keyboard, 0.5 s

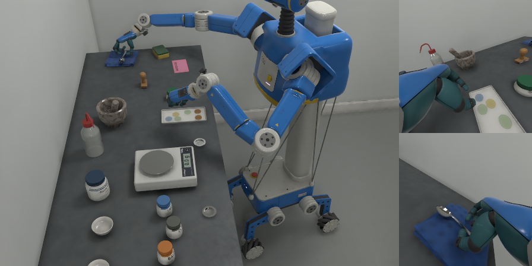R -451 1152 2039, -16 94 -31, -97 -20 -12, 13, tips 17 27 107, 18 67 108, 7 43 74. L -131 1072 1468, -15 89 43, 98 8 19, 14, tips 15 -27 124, 15 -67 125, 6 -44 74. Base. Camera 1176, -2 64 77, 100 3 0

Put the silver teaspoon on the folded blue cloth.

R> d1 r11 middle 0 0 1
